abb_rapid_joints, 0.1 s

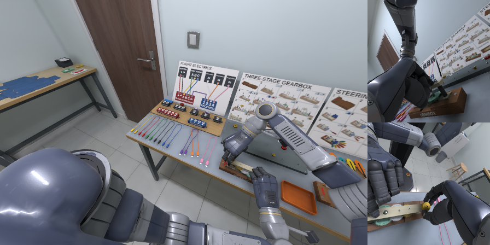R joints 18 74 -74 68 106 -101 -92, 441 -39 82, 1 0 -100, -81 59 -1, 18, tips 15 29 124, 24 62 125, 6 62 125, -10 40 58, -21 40 53. L joints -73 31 -1 60 -94 -93 90, 432 -150 71, 80 26 -54, -51 -18 -84, 0, tips 21 -44 80, 17 -48 124, 6 -43 74, -10 -40 66, -22 -38 60. Torso joints 508. Base. Camera 106 34 573, 64 31 -70, 43 -90 0
T_ROB_R: MoveAbsJ [18.2,74.1,-74.1,67.8,106.1,-101.2,-91.7], vmax, fine, tool0;
T_ROB_R: g_MoveTo 17.7;
T_ROB_R: Set_thumb [14.8,29.2,124.3];
T_ROB_R: Set_index [23.5,62.1,125.3];
T_ROB_R: Set_middle [6.4,61.6,124.9];
T_ROB_R: Set_ring [-9.6,40.4,58.0];
T_ROB_R: Set_little [-21.4,40.4,52.6];
T_ROB_L: MoveAbsJ [-73.2,31.1,-0.9,59.8,-94.2,-92.6,89.6], vmax, fine, tool0;
T_ROB_L: g_MoveTo 0.0;
T_ROB_L: Set_thumb [20.8,-43.7,80.3];
T_ROB_L: Set_index [17.1,-47.7,124.4];
T_ROB_L: Set_middle [6.3,-43.1,74.2];
T_ROB_L: Set_ring [-9.9,-40.4,66.2];
T_ROB_L: Set_little [-22.3,-38.3,60.1];
Set_torso [508.4];
Set_base [0.0,0.0,0.0];

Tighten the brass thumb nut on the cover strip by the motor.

T_ROB_R: MoveAbsJ [24.9,71.5,-73.9,75.9,103.8,-91.8,-75.4], vmax, fine, tool0;
T_ROB_R: g_MoveTo 3.0;
T_ROB_R: Set_thumb [15.8,40.2,121.3];
T_ROB_R: Set_index [22.6,57.1,124.1];
T_ROB_R: Set_middle [6.2,58.0,123.7];
T_ROB_R: Set_ring [-9.7,40.9,56.9];
T_ROB_R: Set_little [-21.4,41.3,50.8];
T_ROB_L: MoveAbsJ [-73.1,30.8,-0.8,59.2,-93.7,-92.6,89.9], vmax, fine, tool0;
T_ROB_L: Set_thumb [21.4,-44.4,80.9];
T_ROB_L: Set_index [20.3,-34.5,118.2];
T_ROB_L: Set_middle [6.1,-42.8,74.8];
T_ROB_L: Set_ring [-9.9,-40.6,66.1];
T_ROB_L: Set_little [-22.4,-38.6,60.6];
Set_base [0.0,0.1,0.0];
